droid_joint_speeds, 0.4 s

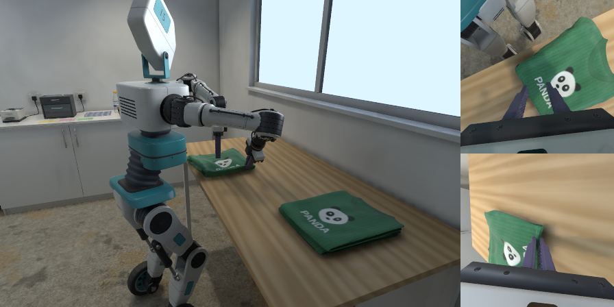R joints 84 61 -108 109 -83 37 -120, 458 -160 815, 20 54 -82, -28 -77 -57, 8. L joints 102 -5 -102 98 99 -80 64, 326 -77 890, 3 7 -100, 59 80 7, 49. Torso joints 334. Base. Camera -437 -1062 1338, 61 71 -34, 76 -65 0

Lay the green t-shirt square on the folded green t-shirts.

[0.00, 0.00, 0.00, 0.00, 0.00, 0.00, 0.00, 0.94, -0.08, 0.26, -0.02, -0.08, -0.08, -0.01, -0.85, 0.59, 0.000, 0.000, 0.000, 0.000]
